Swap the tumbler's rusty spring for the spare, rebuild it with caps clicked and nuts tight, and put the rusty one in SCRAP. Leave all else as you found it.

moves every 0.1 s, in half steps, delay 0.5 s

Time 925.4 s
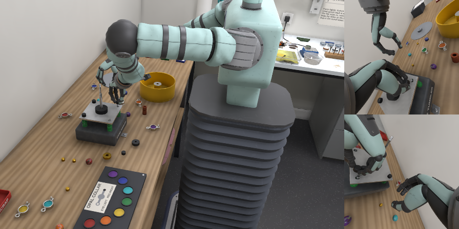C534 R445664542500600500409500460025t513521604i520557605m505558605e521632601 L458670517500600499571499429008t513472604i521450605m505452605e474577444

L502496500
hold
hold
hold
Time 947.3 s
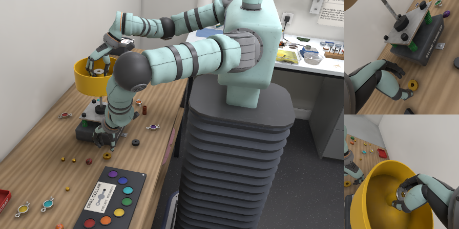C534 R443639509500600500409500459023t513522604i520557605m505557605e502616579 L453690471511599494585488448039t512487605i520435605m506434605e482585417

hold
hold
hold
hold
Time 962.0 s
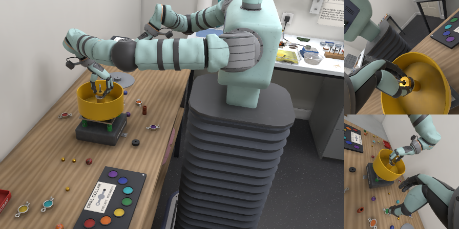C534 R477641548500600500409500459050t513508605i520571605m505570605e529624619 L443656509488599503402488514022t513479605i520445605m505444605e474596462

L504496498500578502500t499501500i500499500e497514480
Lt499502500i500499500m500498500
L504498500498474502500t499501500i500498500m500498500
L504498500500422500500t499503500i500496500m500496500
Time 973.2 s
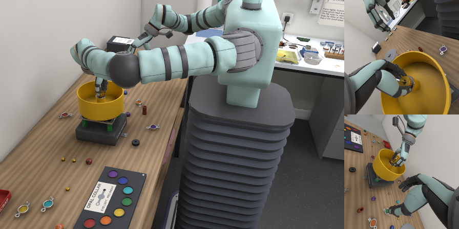C534 R477641548500600500409500459050t513508605i520571605m505570605e529624619 L443657509496599488469488406022t513478604i520443605m505444605e476594435

L502498496498610502500
L502498496498612502500
L502498496498612502500
L500498496498610502500
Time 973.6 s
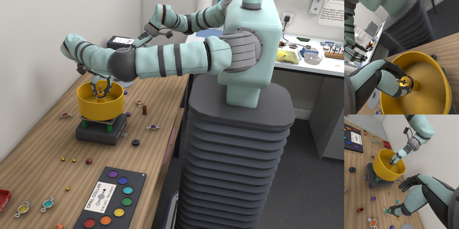C534 R477641548500600500409500459050t513508605i520571605m505570605e529624619 L444657509489599496409488461022t513479604i520444605m505444605e474598452

L500496496500610504500t500489497i499506498m500503498e496496494
L500496498500610504500t500497500i500502500m500501500e495492482
L500498498498600502500t500501500i500499500m500499500
L500498498500560500500t500502500
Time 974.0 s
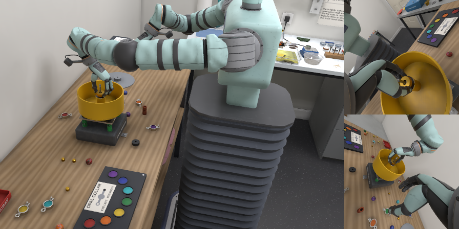C534 R477641548500600500409500459050t513508605i520571605m505570605e529624619 L444657509490599506410488543022t513479605i520444605m505445605e475597466

L500498498500508500500t500502500i500499500m500499500
L502498498500450500500t500503500i500498500m500498500
L504498500500408502500t500506500i500494500m500493500
L502496500500392502500t499505500
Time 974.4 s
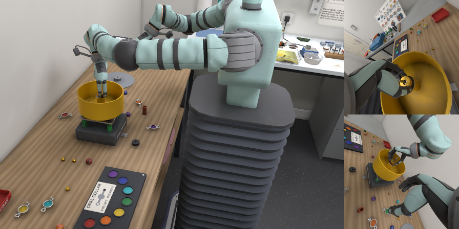C534 R477641548500600500409500459050t513508605i520571605m505570605e529624619 L444657509497599512473487595023t514479605i521443605m505444605e475597465

L504494500500390500500t499502500i499497500
L504496498500390500500
L504496498500390500500
L502496498502390500500e495518460
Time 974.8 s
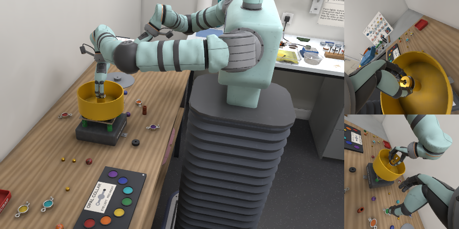C534 R477641548500600500409500459050t513508605i520571605m505570605e529624619 L444657509498599512482488598027t514482605i521441606m505442605e475597464

L502498498502390500500
L502498498500390500500
L502496500500392500500
L502498498502392502500
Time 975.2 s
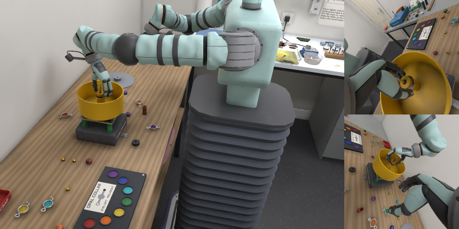C534 R477641549500600499409500459050t513508605i520571605m505570605e529624619 L444657509490599506415488551037t513486605i520436606m505436605e475594468

L500498498502390502500
L500496500502392500500
L502496500502392500500
L502498498500390502500
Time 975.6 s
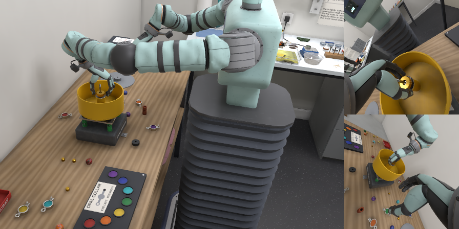C534 R477641548500600500409500459050t513508605i520571605m505570605e529624619 L444657509489599496406488469037t513486605i520436606m505436605e474596455

L502498498500390502500
L502496500502394502500
L502496500502396500500
L502496500502394500500
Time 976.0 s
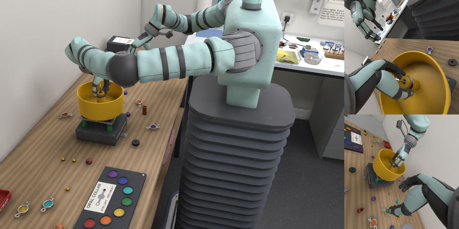C534 R477641548500600500409500459050t513508605i520571605m505570605e529624619 L443657509496599488460487409037t513486605i520436606m505436605e476595437

L502496500502390500500
L500496500500388502500
L500496498498388502500t500495500i500504500m500503500e487484563
L502496498500390502500t500493500i500506500m500505500
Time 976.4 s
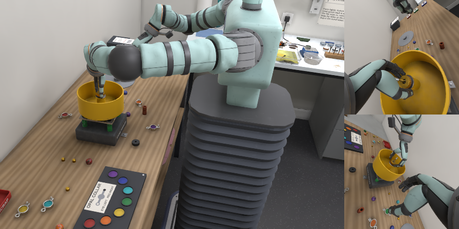C534 R477641548500600500409500459050t513508605i520571605m505570605e529624619 L443657509505599488541487410037t513486605i520436606m505436605e477585430

L502496498500390500500i500506500
L504498498498388500500t500494500i500506500m500505500
L504496498496396500500t500499500i500506500m500505500e500482586
L502496498498436500500i500501500m500505500
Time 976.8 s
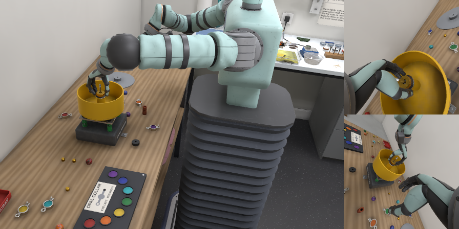C534 R477641548500600500409500459050t513508605i520571605m505570605e529624619 L444657509512599496594487469037t513486605i520436606m505436605e475581436

L502496500498478500500t501495499i500503499m500501499
L504496498t501488497i499506498m500503498
L504498496500500500500t502482495i499509497m500507497
L504496498500506500500
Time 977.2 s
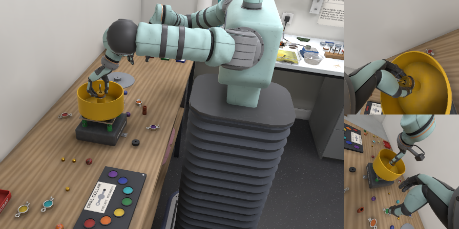C534 R477641548500600500409500459050t513508605i520571605m505570605e530624619 L444657509511599507586487550026t512480605i520442606m505441605e473577452

L502496498500544500500t502479493i498511497m500510497
L502498498500584500500t502476491i498513496m500512495
L502496498500600500500t501479493i498511497m500510496
L502496498502604498500t501477491i498512496m500511495
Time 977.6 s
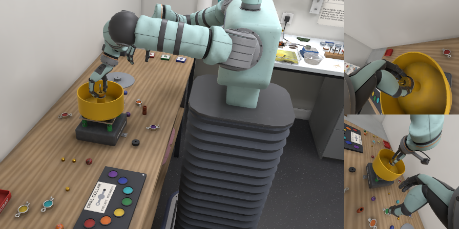C534 R477641549500600500409500459050t513508605i520571605m505570605e529624619 L443657509508599509568488572023t512479605i520444606m505442605e474575459

L502498500502606498500t501474490i497514496m499512495
L502496500500604500500e513514433
L502496500500604500500
L502498498502606500500i498514495
